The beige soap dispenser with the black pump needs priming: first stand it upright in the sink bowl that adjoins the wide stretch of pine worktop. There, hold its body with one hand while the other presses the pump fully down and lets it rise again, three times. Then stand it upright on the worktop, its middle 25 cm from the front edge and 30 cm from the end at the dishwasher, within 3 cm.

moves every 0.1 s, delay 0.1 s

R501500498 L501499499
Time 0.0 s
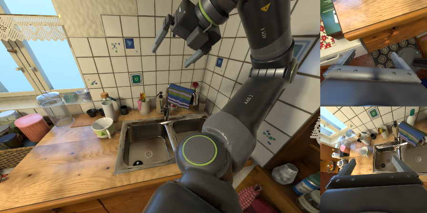C532 R507512343452568556588540526110e585521333 L343637261512584553597501477110e393616190

R501499499
R499495503501500502500
R497489510501500504500
R495483518501500505500
R494478527502500507500
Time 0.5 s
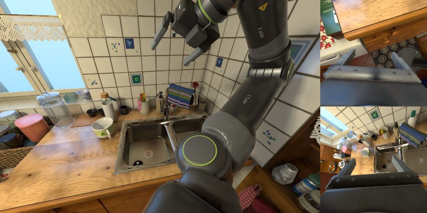C532 R506510346450566556586543527110e584522335 L343637261512584553597501477110e393616191

R494475535503501509500
R493474545502502510500 L500500499
R493475555501504510500
R495479563500506510500e478510521
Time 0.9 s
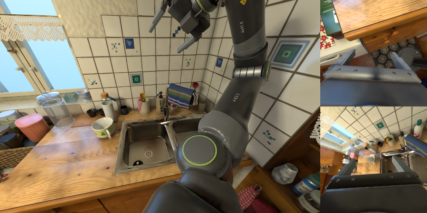C532 R502498365442557558580554526110e574526347 L343637261512584553597501477110e393615190

R497487571499509509500e472514525
R498499578498511506500
R499513582496512503500
R499529584494513500500
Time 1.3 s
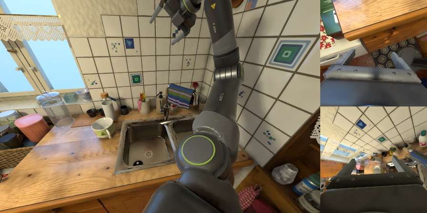C532 R501494394443553563576563516110e564531355 L343637261512584553597501477110e393616190

R499545581492514496500
R499559574490514493500 L501499498
R499570564489514489500
R500578552488512486500
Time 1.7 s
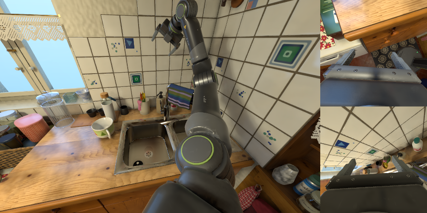C532 R500514430458564565580560492110e548541364 L344637260512584553597501477110e393616190

R500583539487510483500
R500583527487507482500
R501578516488505482500
R502570507489504483500
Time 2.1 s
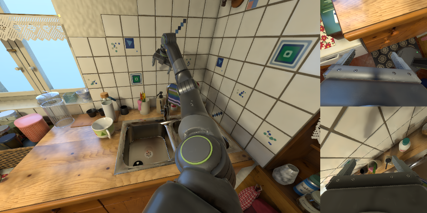C532 R500550449484583554589536471110e532552368 L344637260512584553597501477110e393616189

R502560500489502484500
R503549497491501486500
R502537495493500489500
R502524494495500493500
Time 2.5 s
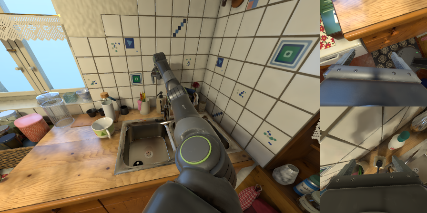C532 R501578452507592539593508464110e521560369 L344637260512584553597501477110e393616189

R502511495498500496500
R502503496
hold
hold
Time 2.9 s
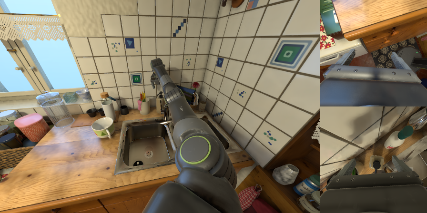C532 R501585451514593535593499464110e519562369 L344637260512584553597501477110e393616189

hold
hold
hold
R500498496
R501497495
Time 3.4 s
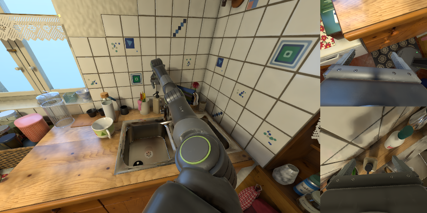C532 R501585451514593535593500464110e519563369 L344637260512584553597501477110e393616189

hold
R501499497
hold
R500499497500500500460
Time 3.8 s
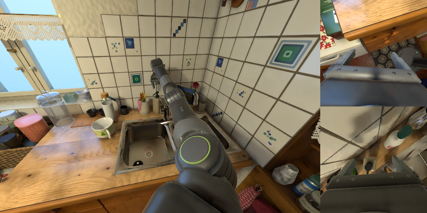C532 R501585451514593535593500464110e519563369 L344637260512584553597501477110e393616189

R495497495502499500460
R487496491504497499460
R485502489504498498460
R487510490503499499462
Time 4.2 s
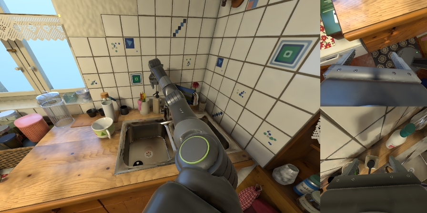C532 R496585448514591539594500466079e520567368 L344637260512584553597501477110e393616189

R492518494502501500500
R498524497501503500500
R501523498501503500500
R501519498500502500500
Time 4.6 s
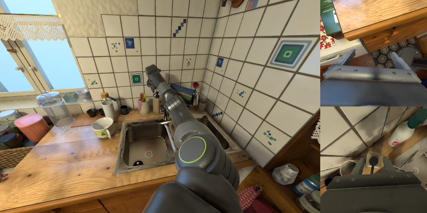C532 R494594447516590541593500464055e521574367 L344637260512584553597501477110e393616189

R500513497500502500500
R500508497
hold
R501500497
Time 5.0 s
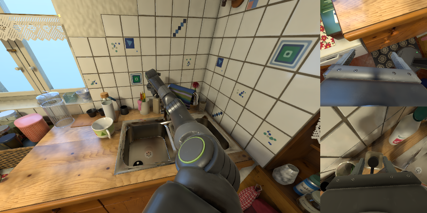C532 R494599447517590541592500462055e521576367 L344637260512584553597501477110e393616189

hold
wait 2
R501498498500500500460
R501498498500500500460
R500499498500500500460
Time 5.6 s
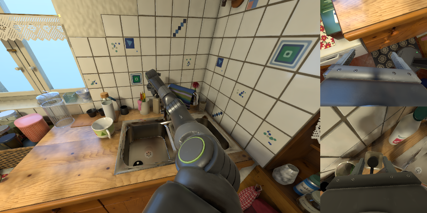C532 R494599447517590540592500462055e521576367 L344637260512584553597501477110e393616189

hold
hold
R501498498500500500460
R501498498500500500469
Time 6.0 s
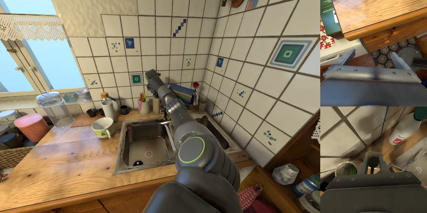C532 R494599447517590540592500462029e521576367 L344637260512584553597501477110e393616189

hold
R501498497
R501495497
R501491497
R501484497
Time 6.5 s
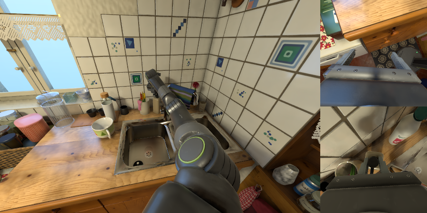C532 R494599447517590540593499462029e521576366 L344637260512584553597501477110e393616189

R501479497
R501478497
R500483497
R500490497
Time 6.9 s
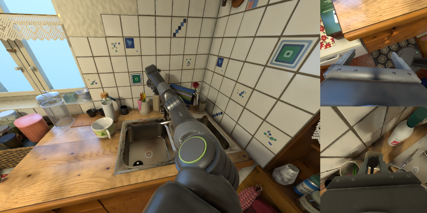C532 R494591447517590540593499462029e520572367 L344637260512584553597501477110e393616189

hold
R501497497
hold
hold
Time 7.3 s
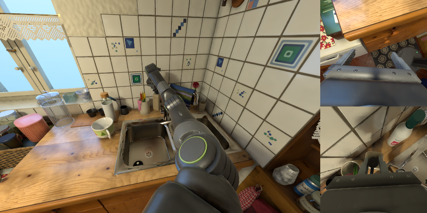C532 R494590447517590540593499462029e519571367 L344637260512584553597501477110e393616189

hold
hold
R501497497
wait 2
R498498490503498499500 L505494503501501500500
R495500481505496498500 L511489509502503499500
R492504469506493497500 L519481518503505498500
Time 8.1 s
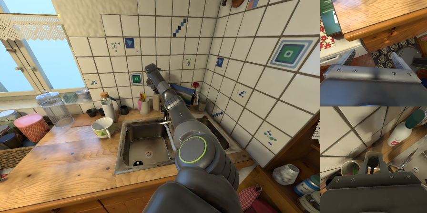C532 R494590446517589542593500463029e521573367 L345636261512584553597501476110e394616189

R488505459507489497500 L525474525504506497500
R485504453507487499500 L529470529505507497500
R484501449504486501500 L531469530505507497500
R486499446501485502500 L531469531505508496500
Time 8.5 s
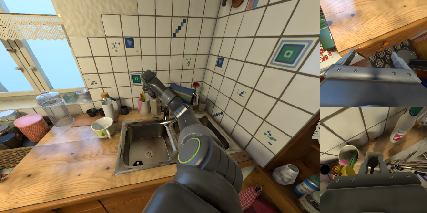C532 R488593430512584553597500478029e534583364 L355626272520580557595499468110e394615197

R489497446499485503500 L531469531505508496500
R496495447498484501500 L531469530505508496500
R501494448497482499500 L531468530505508496500
R504494448496482499500 L531468530505507497500
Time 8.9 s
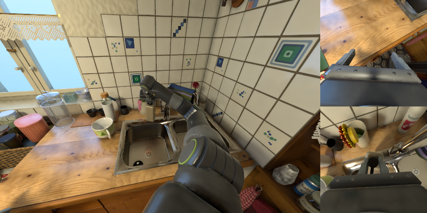C532 R483593404496584554600502505029e551579361 L370611288533574559589497455110e395611214

R505496449495483498500 L531468530505507497500
R503504456496485498500 L531468530505508496500
R498514466497487498500 L530469529505509496500
R492529479497491498500 L531468527505510496500
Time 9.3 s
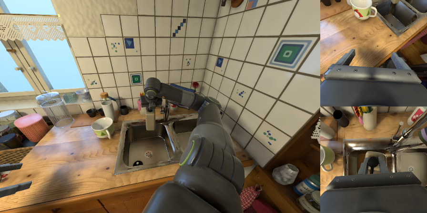C532 R484593387486587547596501527029e560569360 L382599301542568560584496446110e397606224

R486541490497495499500 L533467526505510496500
R484547496498497500500 L533467525505511497500
R485548497499497500500 L534466523505512497500
R488545497499498499500 L536465521505513496500
